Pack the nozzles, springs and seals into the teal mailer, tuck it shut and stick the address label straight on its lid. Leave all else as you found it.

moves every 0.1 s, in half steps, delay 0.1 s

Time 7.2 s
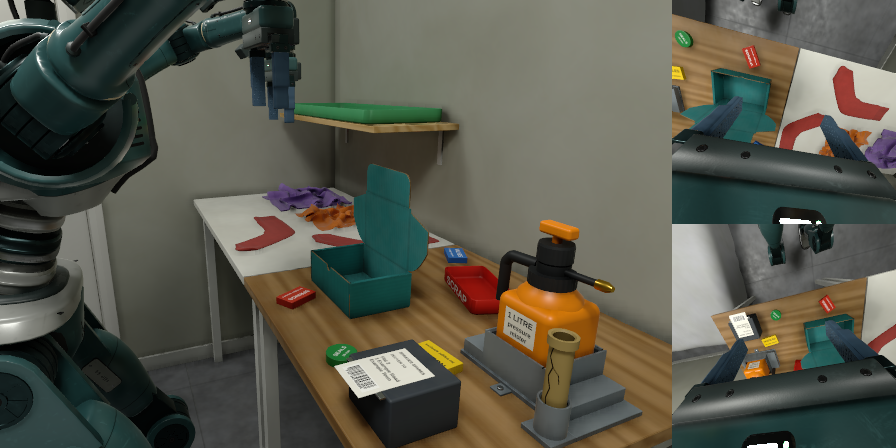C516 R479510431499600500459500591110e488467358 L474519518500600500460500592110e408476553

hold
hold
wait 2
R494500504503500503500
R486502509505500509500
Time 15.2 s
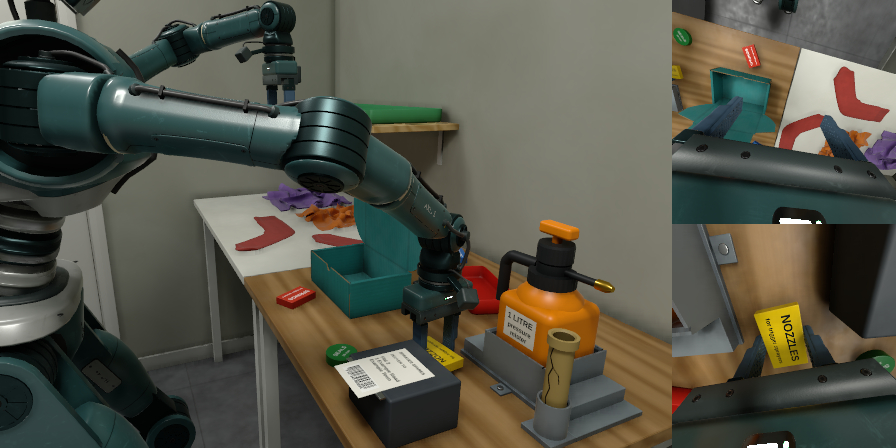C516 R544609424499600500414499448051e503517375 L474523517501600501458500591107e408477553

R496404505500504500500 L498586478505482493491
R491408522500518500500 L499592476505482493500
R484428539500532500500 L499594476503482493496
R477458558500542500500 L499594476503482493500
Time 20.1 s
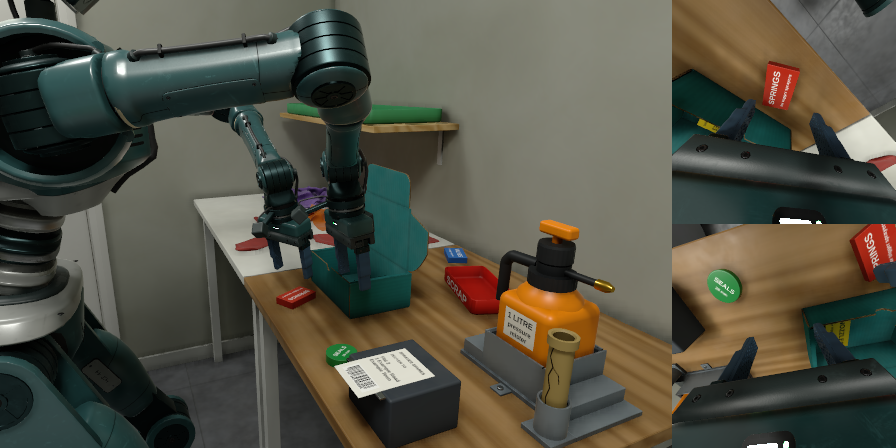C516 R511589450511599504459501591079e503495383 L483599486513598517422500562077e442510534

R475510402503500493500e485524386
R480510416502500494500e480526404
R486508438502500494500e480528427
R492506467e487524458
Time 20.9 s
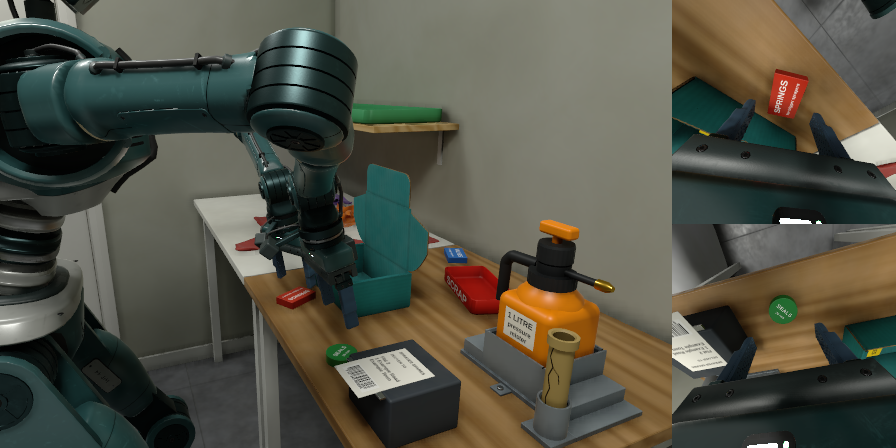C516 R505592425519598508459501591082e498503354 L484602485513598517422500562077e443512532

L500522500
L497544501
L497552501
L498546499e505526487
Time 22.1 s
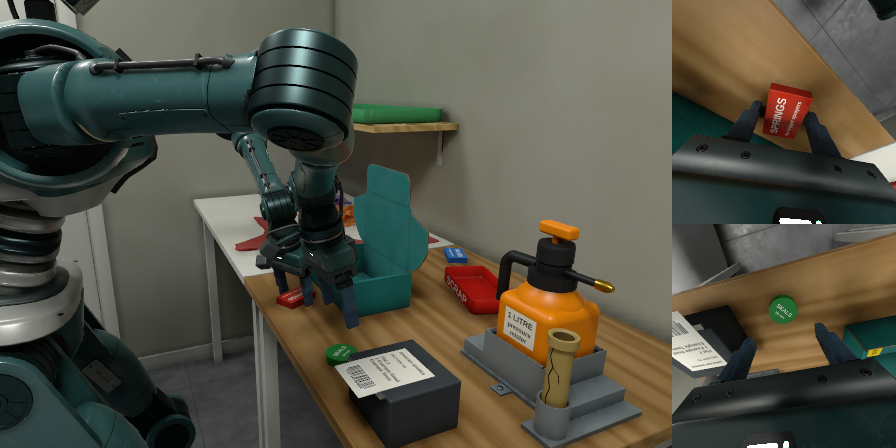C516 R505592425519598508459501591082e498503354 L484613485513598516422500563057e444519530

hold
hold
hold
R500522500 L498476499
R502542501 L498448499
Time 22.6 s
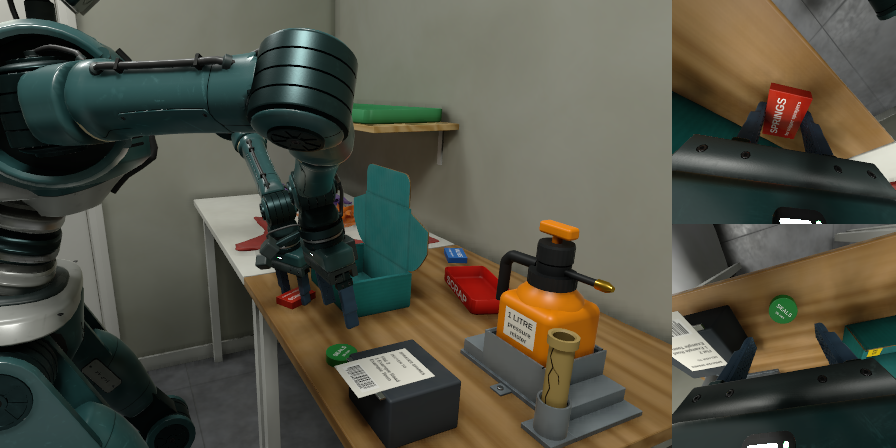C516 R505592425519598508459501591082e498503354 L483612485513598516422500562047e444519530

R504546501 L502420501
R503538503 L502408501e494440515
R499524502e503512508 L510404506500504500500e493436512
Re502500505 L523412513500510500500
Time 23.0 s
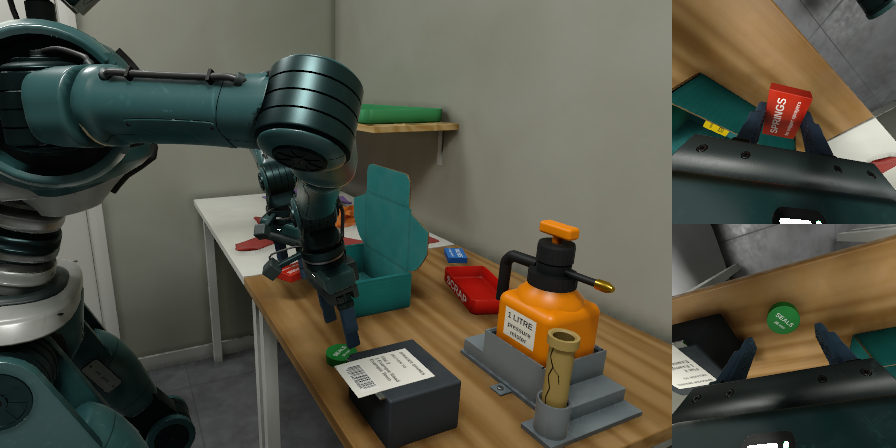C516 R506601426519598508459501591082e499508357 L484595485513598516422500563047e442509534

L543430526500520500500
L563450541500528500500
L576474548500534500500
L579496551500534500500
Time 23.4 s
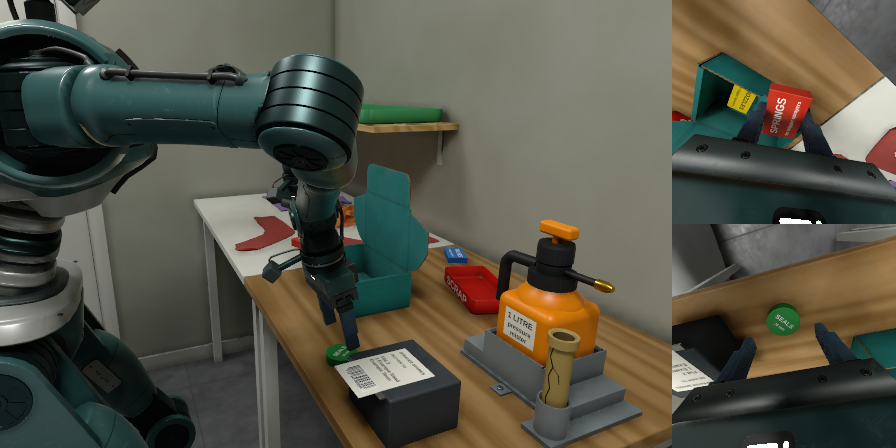C516 R506602426519598508459501591082e500508357 L494581492515598514433500575047e440501536

L578518548500534500500e507516492
L572530546501534498500
L559530536501528498500
L542524525500520500500
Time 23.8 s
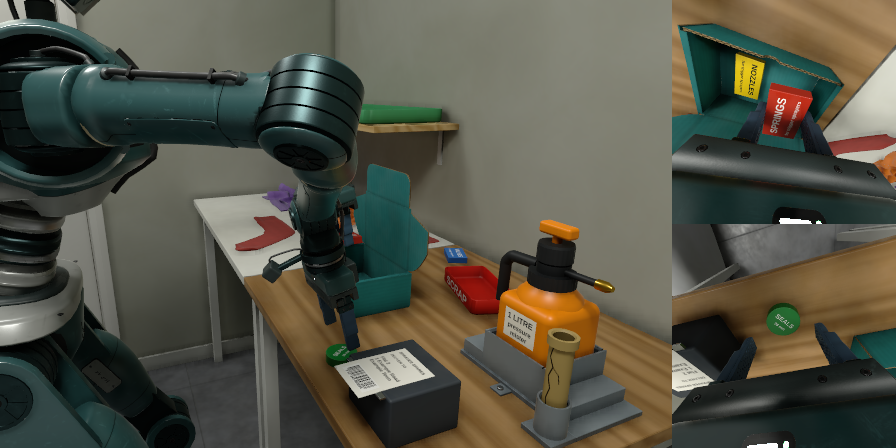C516 R506602426519598508459501591082e500508357 L510585502518598510454499589047e441504535

L523514513
hold
hold
hold
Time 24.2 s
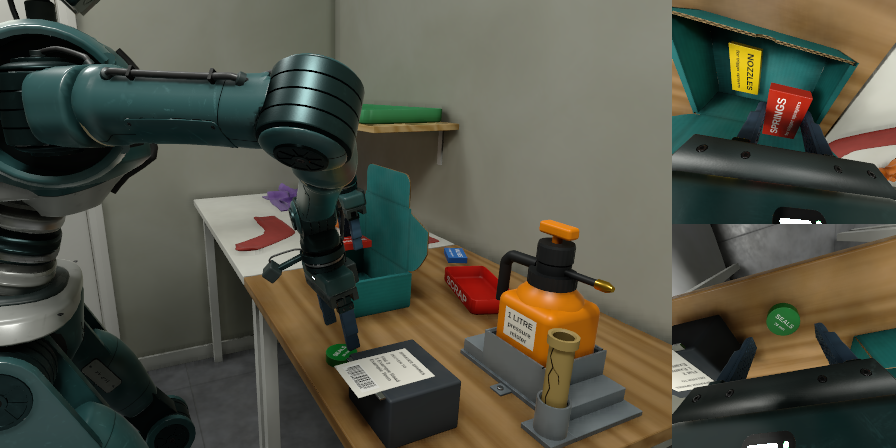C516 R506602426519598508459501591082e500508357 L514588505518598509459499591047e442508534

R500524500500498500500 L500526500
R500546500 L498554499
R500554500500498500500e500542506 L498572499
R502548501500498500468e496544499 L498574499
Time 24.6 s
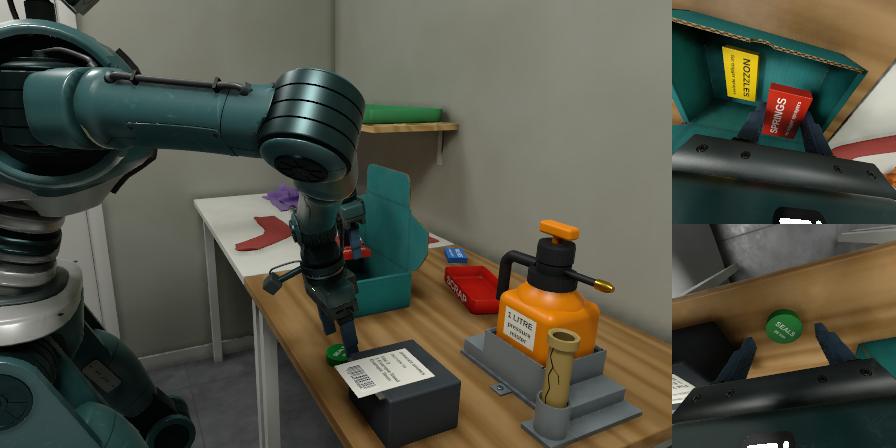C516 R505608426518598508458501591082e500511359 L514595505518598509459499591047e443511533

R501530498e496530499 L498564499501502498500
Re498510499 L498550499
L499538502500500500500
L500532500500500500515
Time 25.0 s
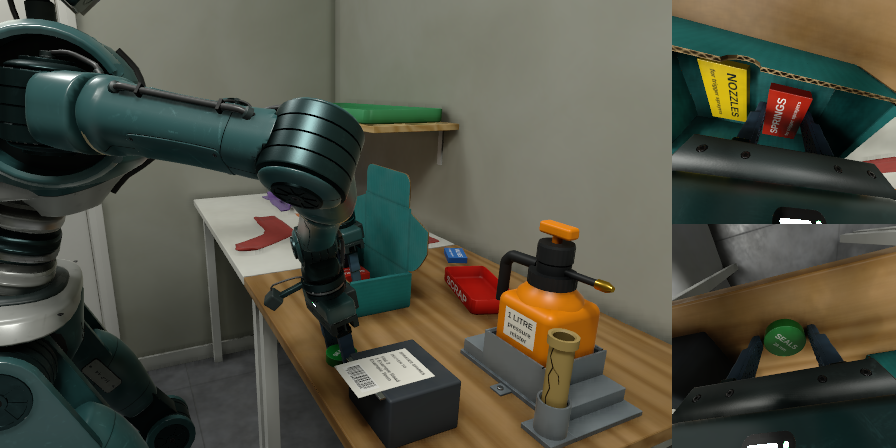C516 R506613426519598508457501590058e499517359 L513608505519598509460499592047e444519530

L501518498500500500500
hold
R500500500500500500497 L500500500
hold
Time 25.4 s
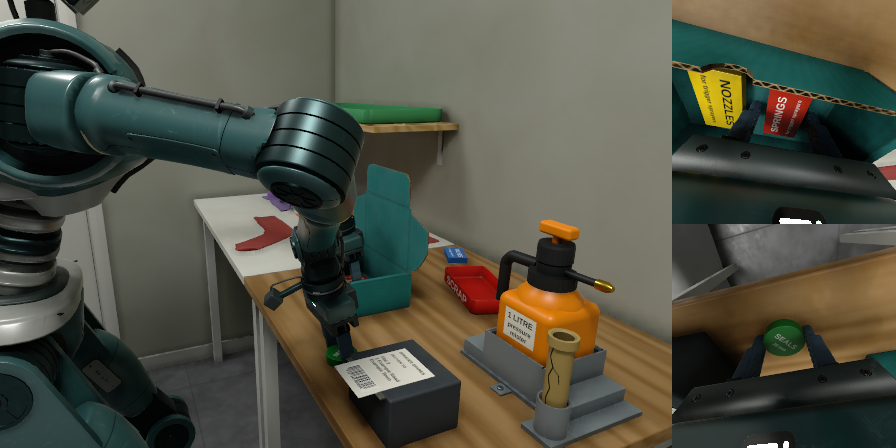C516 R506613426519598508457501590053e499517359 L514612505519598509460499592062e444522529

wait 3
R500474500 L500468500e501474507
R500444500 L500434500
R500418500 L499408502
R499408502e496450479 L498400506501504498500
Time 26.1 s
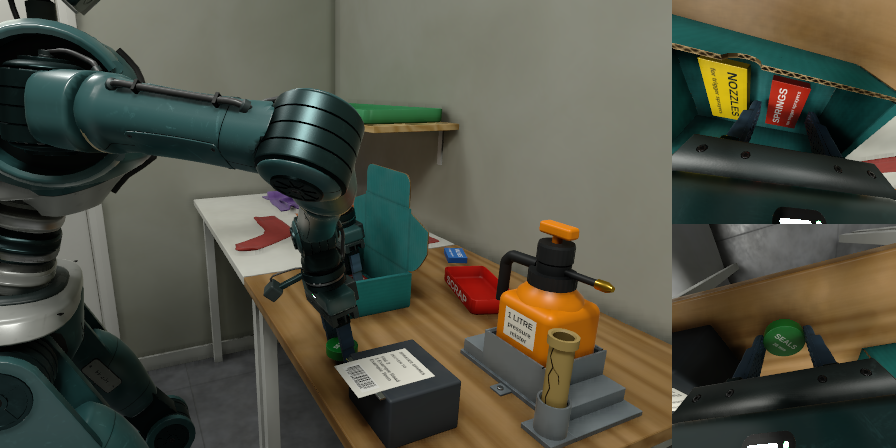C516 R506607426519598508457501590053e499514357 L514605505519598509460499592062e444517531

R504406517 L494400521500514489500
R507414535 L488410540499524480497e444444564
R511436563500500500500 L486432557500534474500e428458572
R518458583 L483452564499540470500
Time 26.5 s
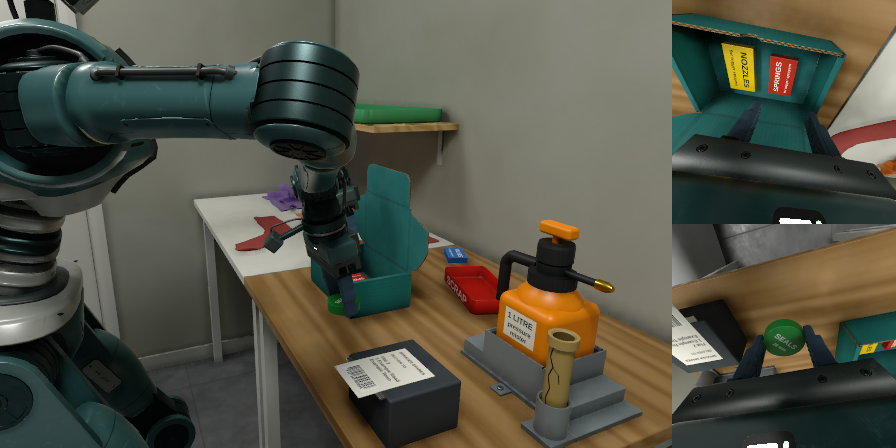C516 R506588429519598508457501590053e499504356 L512584509527596507469502595059e436505541

R521476593 L479460567500542468500
R521484597500502500500e517494593 L479460567501542466500
R520494596e511496597 L480462565501542466500
R522500595 L481464563499542465497
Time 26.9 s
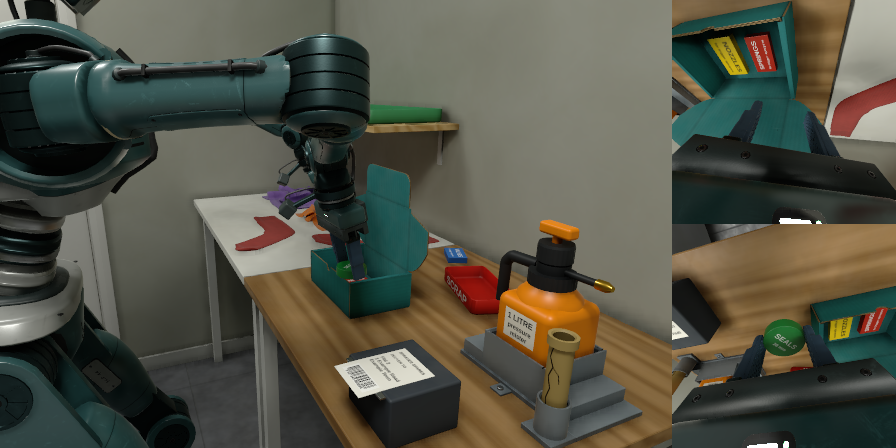C516 R511581448518598508458501591053e503502373 L508574523550587495501505600059e416502556

R523510593 L487470559500540468500
R521516592 L496478552501538470500
R522522591 L518500531502526479500
R521524588 L532522511502512490500e517536494
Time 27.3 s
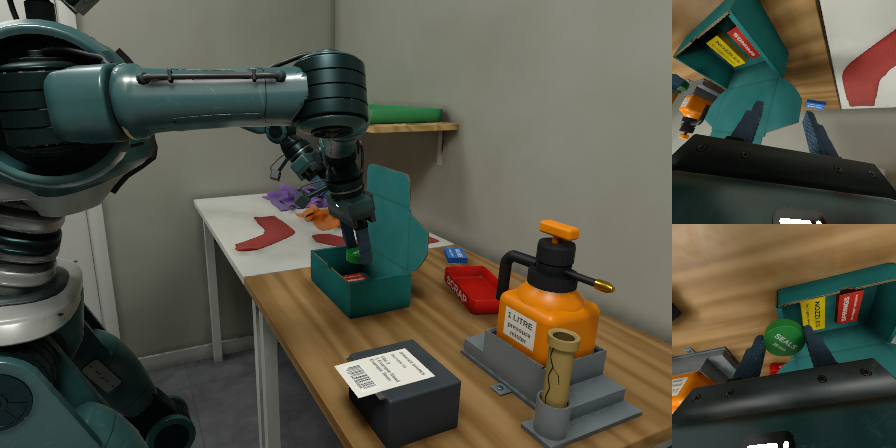C516 R515583469518598507458501591053e503505393 L505567536565573478531502595056e399507563

R518522574 L527522496e525524493
R513516555 L510510497500502500500
R508508529
R503502510
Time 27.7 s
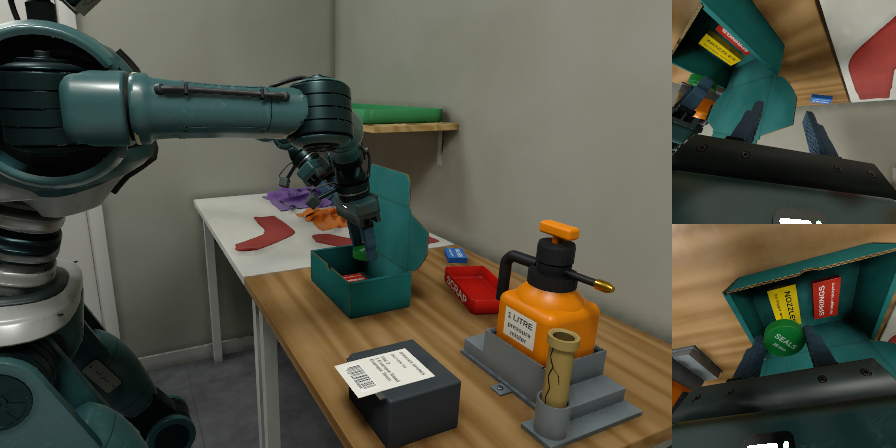C516 R518588485518598507458501591053e499511409 L510571537567570474536500593056e402512562

L500500500
hold
hold
hold
R503522499
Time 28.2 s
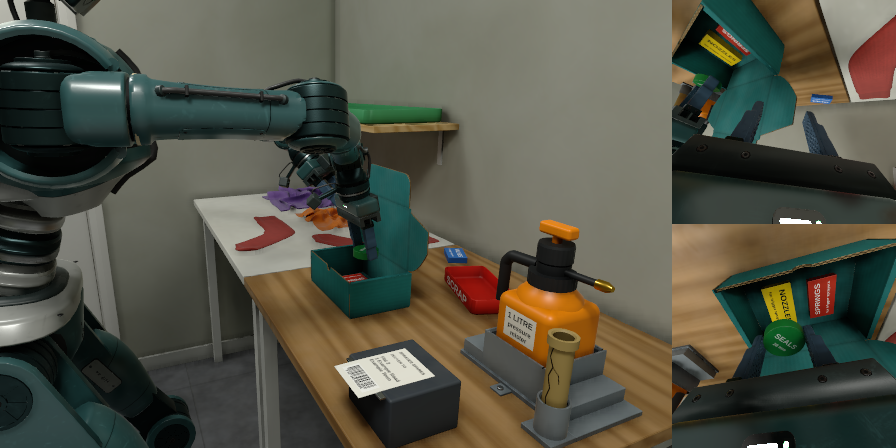C516 R519588486518598508458501591053e498511411 L510571537567570474536500593056e402512562

R503546499
R500562500e492530510
R500562500e490530513
R499552502e490528513
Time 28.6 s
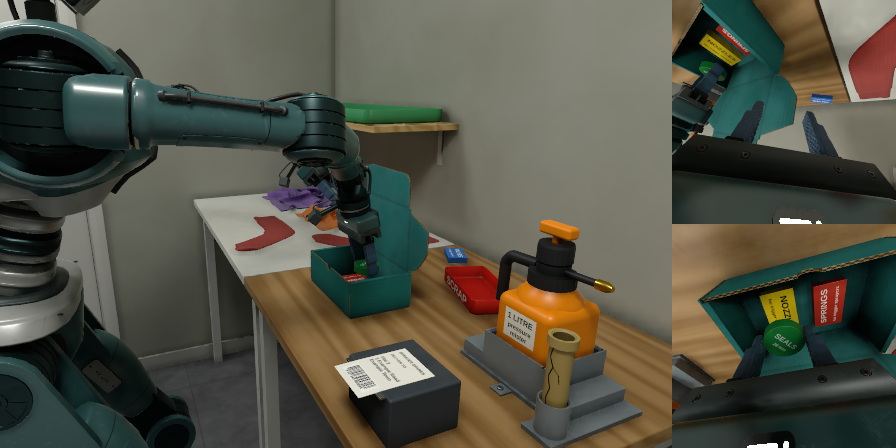C516 R519598486518598508458501591053e497516412 L510571537567570474536500593056e402511562

R500542500
R500532500
R500526500501500498515
R500516500
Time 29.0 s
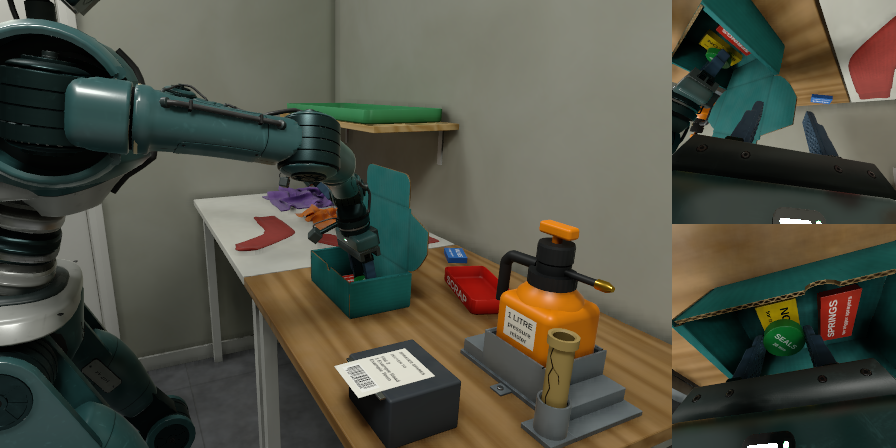C516 R519607486518598508458501591053e496521414 L510571537567570474536500593056e402511562

hold
hold
hold
hold
R500470500
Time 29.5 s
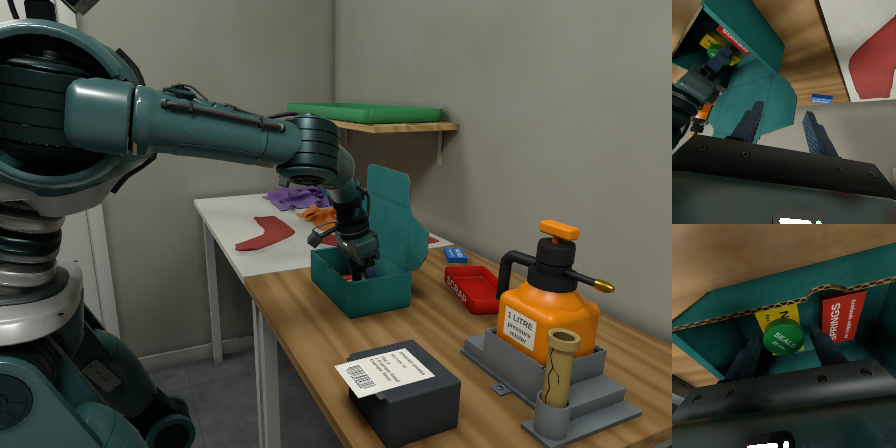C516 R519608486519598508458501591068e495523414 L510571537567570474536500593056e402511562

R500440500
R501414496502498501500
R504406489503494497497e520438465
R517410473510482491500e526436439
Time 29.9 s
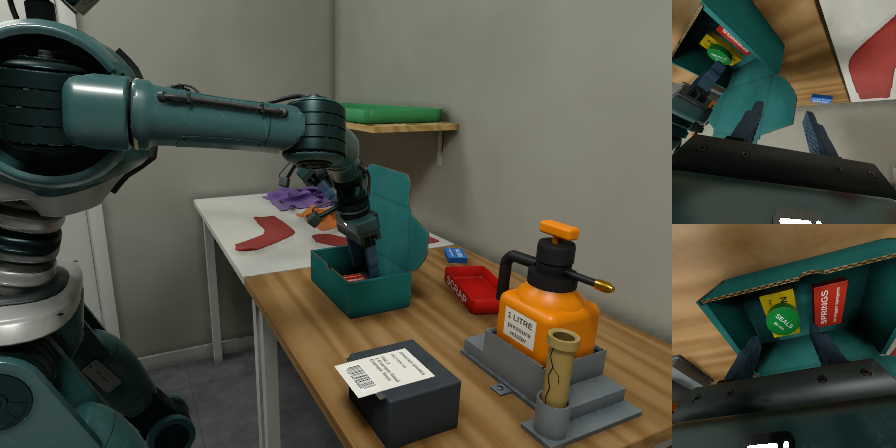C516 R519594486519598509457500590067e498517411 L510571537567570474536500593056e402511562

R528426457515470484500
R536444448521464480500
R537458446523460479496
R536462443523458479500
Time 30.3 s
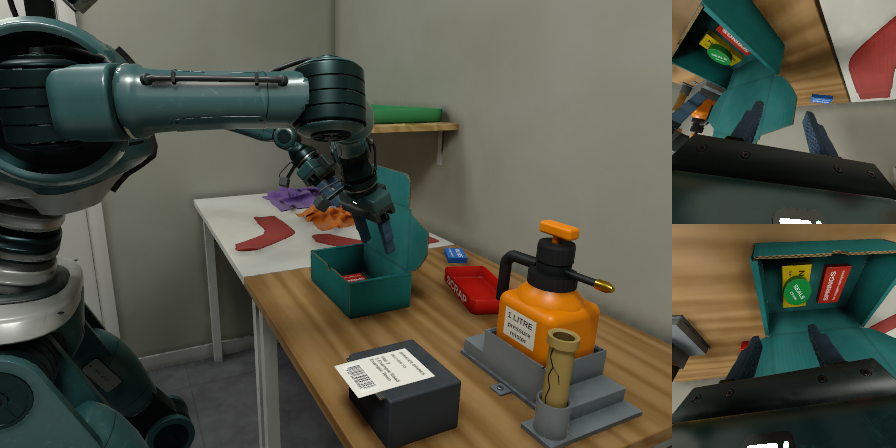C516 R526579476527592527438496578061e503505393 L510571537567570474536500593056e402511562

R533462444524460477500
R533462444522460477500e486494389
R535466445522460478495e480494399
R538472455521460480500
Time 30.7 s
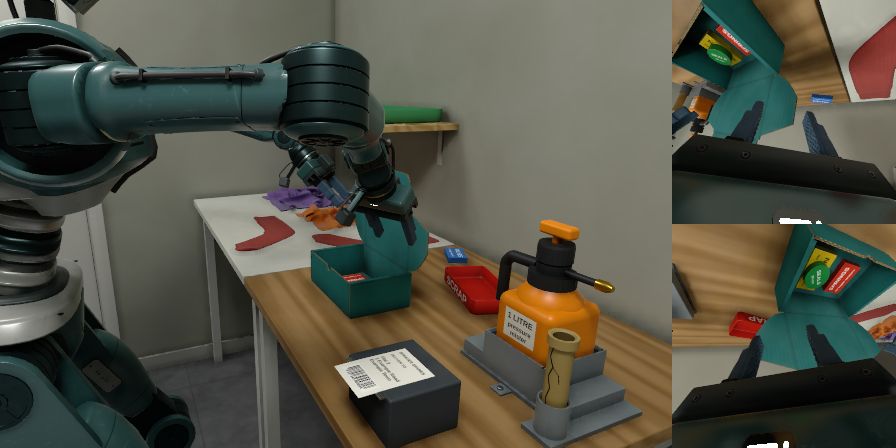C516 R533571464529581551416496554057e502504368 L510571537567570474536500593056e402511562

R538484470520464482500
R534506496513478488500
R527522519505490493500
R514518523
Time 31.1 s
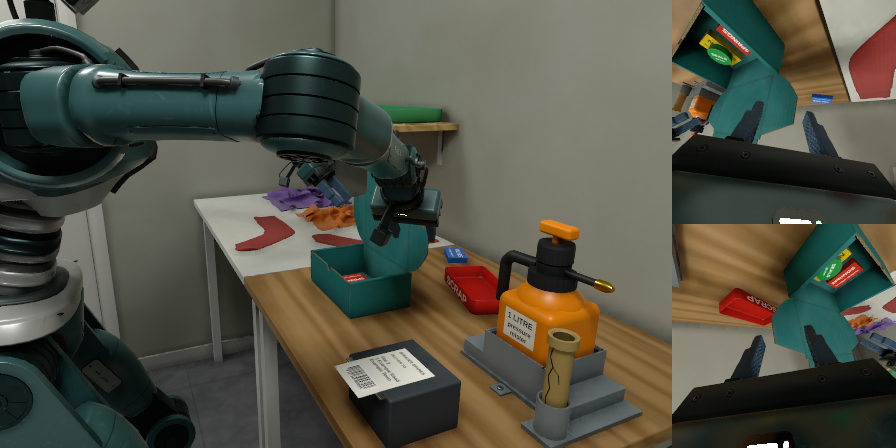C516 R540570460525570567406499535056e499506357 L510571537567570474536500593056e402511562

R505508509501500498500
hold
hold
R504512510 L513512499
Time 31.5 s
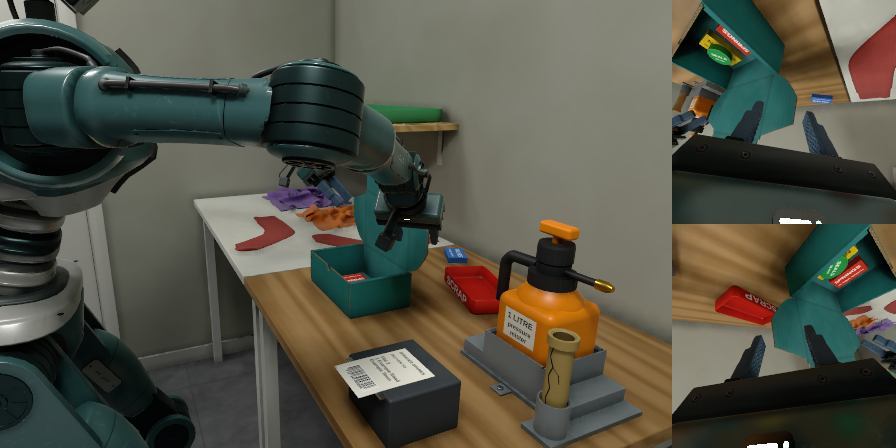C516 R541572462525570567406500535056e500508360 L510571537567570474536500593056e402511562

R511524522 L526526495501500498500
R512532529 L534534490
R511532530500500500491 L532532489500500500491
R509528527 L526526489
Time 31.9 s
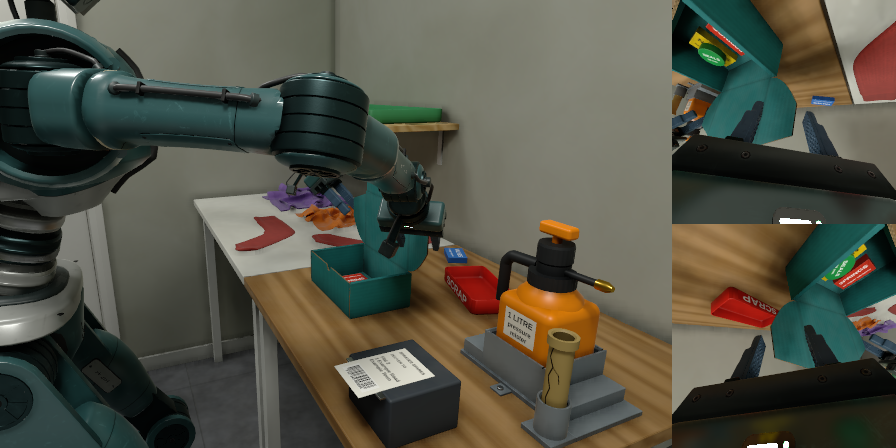C516 R543577467525570567406500535056e501511364 L515576536567570474536499593056e407514560

R505520519500500500485 L517520490502500501487
R497510507e502494512 L503510493
R491502496500500500495e501490498 L491502496501500498495
R486498492 L485500494
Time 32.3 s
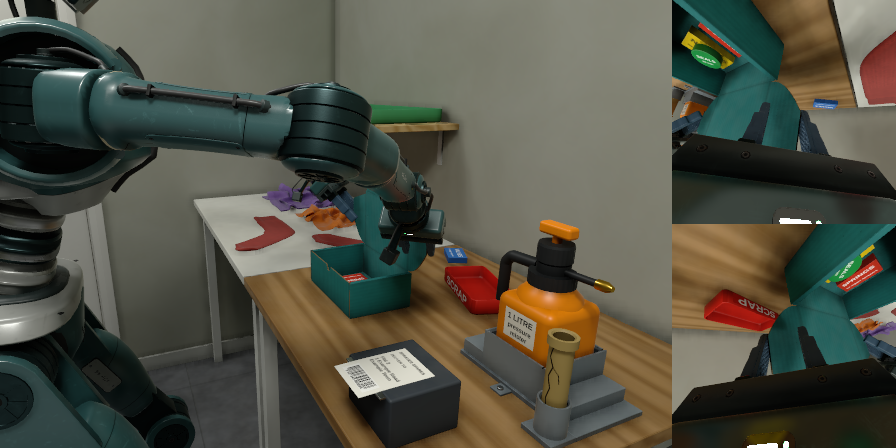C516 R544580470525570567406500535035e502513369 L518579534567570475536499593035e411516558

R481500493500502500494 L482502491500500500494
R479500494500504500500 L481498488500496500500
R475502497500508500494 L480500485500490500493
R476502501500516500500 L485500483499482502500
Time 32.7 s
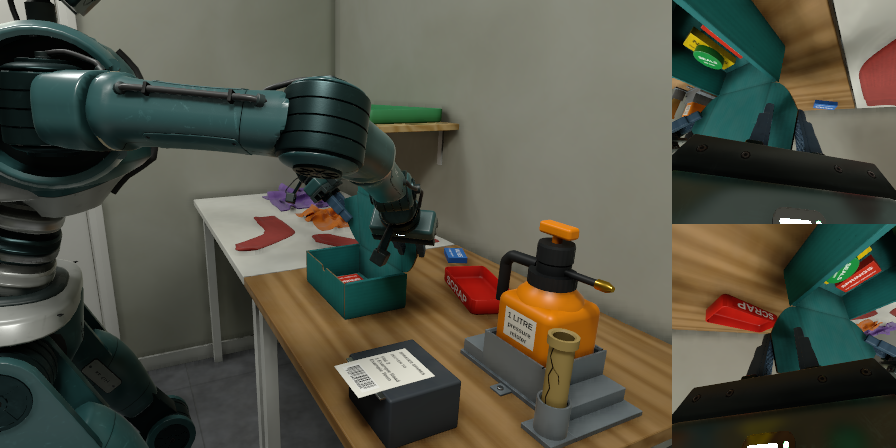C516 R540580468526570566407500537025e502512367 L514580532568570477534498594026e408515559

R476502506499526502495e499518497 L489500480499476502495e496498500
R477500510502532501496e497528501 L493500475500470500500
R480500511502536501496 L496502479501464498497
R481500514502538501500 L497500480499462497500
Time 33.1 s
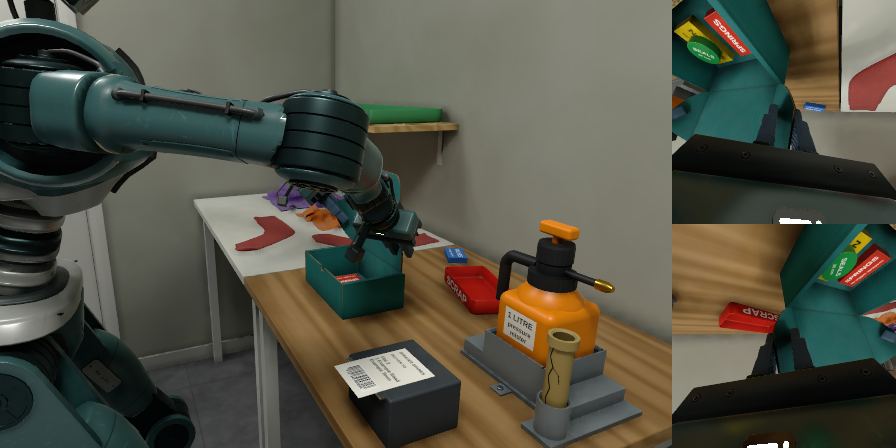C516 R536580469539570560416501555020e502515366 L511580528570570490516498599017e407515560

R481498514500538500493 L499500480498462499497
R483500515500538500500 L500500478500462500500
R484500517500536500500 L503500477500462500500
R484500517501536498500 L504500478500462500500
